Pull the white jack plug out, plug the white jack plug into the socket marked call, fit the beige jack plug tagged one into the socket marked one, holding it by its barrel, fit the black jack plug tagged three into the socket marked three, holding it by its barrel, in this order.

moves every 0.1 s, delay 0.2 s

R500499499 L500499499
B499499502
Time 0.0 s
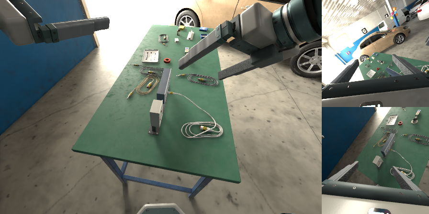C549 R529557331454575548589541522128e634543313 L458523352558513580571540442128e352565293

B497496506
R501499498 L501499498 B494491512
B491486518
B488482524
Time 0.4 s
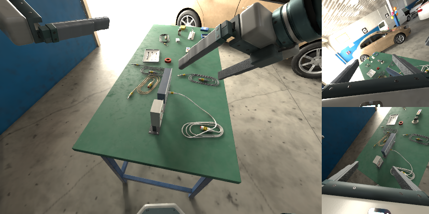C549 R529557331454575547589540522128e635543313 L458524352558513580571540442128e352565292

B485478531
B482473537
B480469542
B478465547
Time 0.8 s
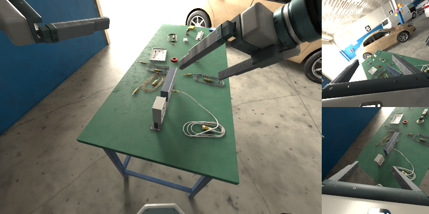C549 R529557331454575547589541522128e635543313 L458523352558513580571540442128e352565292

B475461553
B473457558
B471454563
B470451567
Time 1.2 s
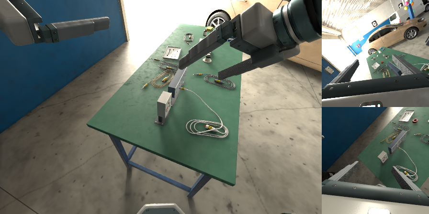C549 R529557331454575547589540522128e635543313 L458523352559513580571540442128e352565292

B468448571
B466445574
B465442578
B464440580
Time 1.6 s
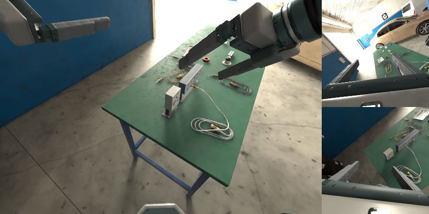C549 R529557331454575547589540522128e635543313 L458523352559513580571540442128e352565293

B463438583
L502499499 B462436585
B462435587
B461435587
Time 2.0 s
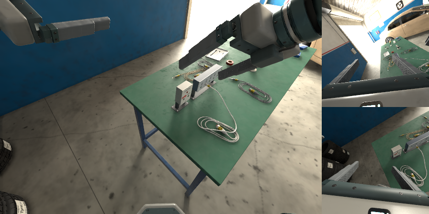C549 R529557331454575547589540522128e635543313 L458523352559513580571540442128e352565293

B461434588
B461434588
B461434588
B461435587
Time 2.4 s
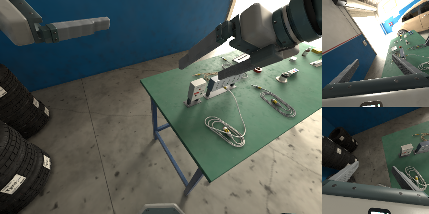C549 R529557331454575547589540522128e635543313 L458523352558513580571540442128e352565293

B462435587
B462436585
B463438583
B464441580
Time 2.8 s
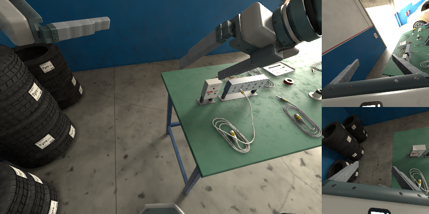C549 R529557331454575547589540522128e635543313 L458523352558513580571540442128e352566293

B466443577
B467445574
B468447571
B469451566
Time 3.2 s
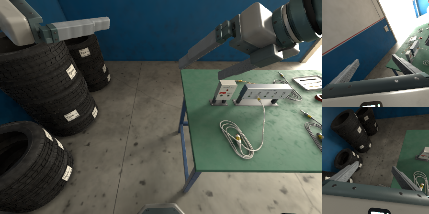C549 R529557331454575547589541522128e635543314 L458523352558513580571540442128e352566293

B471454562
B474458557
B476462553
B478466547
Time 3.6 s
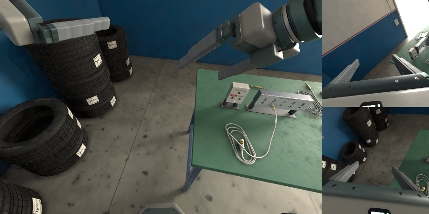C549 R529557331454575548589541522128e634543314 L458523352558513580571540442128e351566293

B480469542
B483474536
B485478530
B488483524
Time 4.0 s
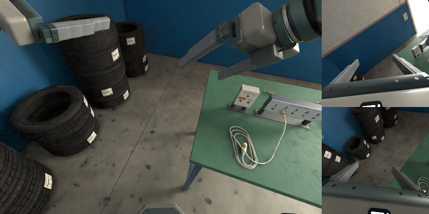C549 R529557331454575547589541522128e634543313 L458523352558513580571540442128e351566293

B491487518
B495492512
B498496505
B499496501
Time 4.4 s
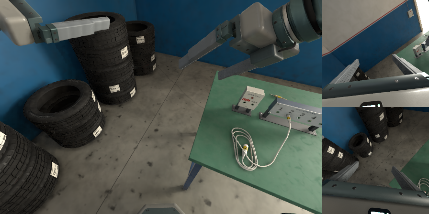C549 R529557331454575548589541522128e634543314 L458523352558513580571540442128e351565293

B499491500
B499484500
B498476499
B497469499
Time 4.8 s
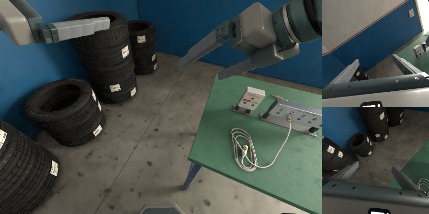C549 R529557331454575547589540522128e636543313 L458524352559513580571540442128e353565292

B497462499
B497456499
B496449499
B496444500
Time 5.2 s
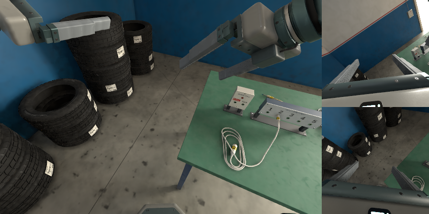C549 R529557331454575548589541522128e635543313 L458523352559513580571540442128e352565293

B496440500
B495436499
B494432498
B494429499
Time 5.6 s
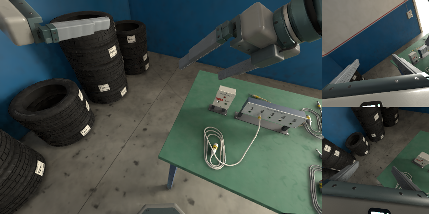C549 R529557331454575547589540522128e635543313 L458523352558513580571540442128e352565293

B495427499
B494426499
B494426499
B494426499
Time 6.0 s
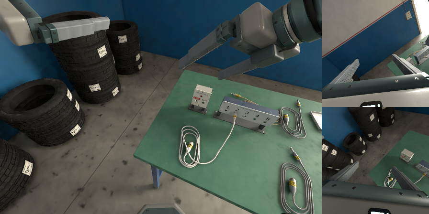C549 R529557331454575548589541522128e634543313 L458523352558513580571540442128e352565293

B495427499
B495429499
B495432499
B495435499
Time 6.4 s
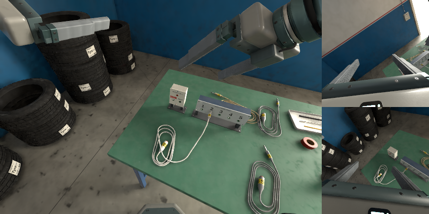C549 R529557331454575547589541522128e634543313 L458523352558513580571540442128e351565293

B495440499
B495444499
B496450499
B497456499
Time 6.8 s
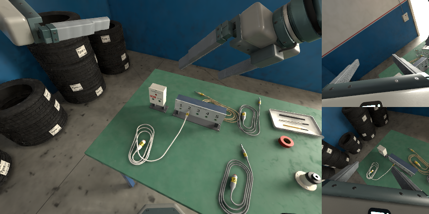C549 R529557331454575547589541522128e634543313 L458523352558513580571540442128e351565292

B497462499
B497469499
B498476500
B499484500
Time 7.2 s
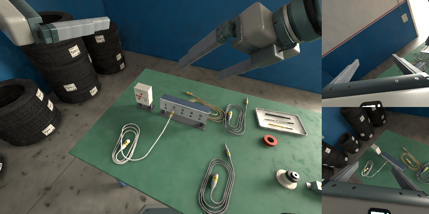C549 R529557331453575547588541522128e634543313 L458523352558513580571540442128e351565292

B500491500
hold
hold
hold
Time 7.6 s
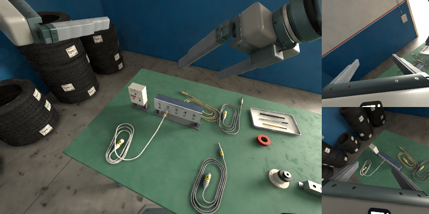C549 R528557331454575547589541522128e634543313 L458523352558513580571540442128e351565292

hold
hold
hold
hold
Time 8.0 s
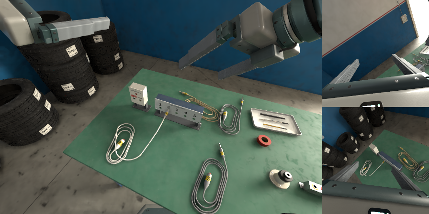C549 R529557331454575547589541522128e634543313 L458523352558513580571540442128e352565293

hold
R507506507499496496500 L506508507496498501460
R514512516499492491500 L514518516492495502460
R524521527498488485500 L523530526487492503460
